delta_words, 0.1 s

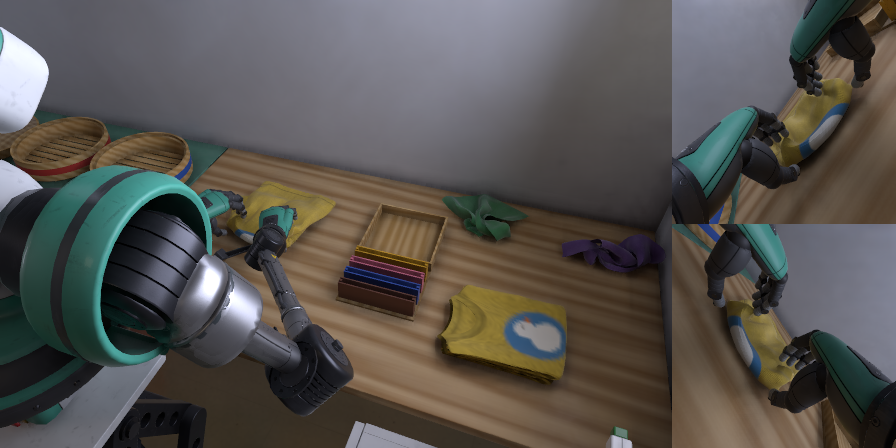R -156 801 903, 18 87 46, -16 -44 88, 45, tips 15 17 124, 21 77 125, 4 77 125, -12 77 122, -27 79 109. L -278 797 952, 20 86 46, -69 46 -56, 45, tips 15 -17 124, 21 -77 126, 4 -77 125, -12 -77 122, -28 -79 109. Base. Camera 1680, -2 65 76, 100 3 0

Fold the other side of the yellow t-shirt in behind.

R right 1 up 16 tipnear 1 tipleft 1 close 10t500505500i500495500m500495500r500495500l500496500 L left 1 up 16 tipnear 1 close 12t500491499i500505499m500503499r500505500l500506500 B500500500
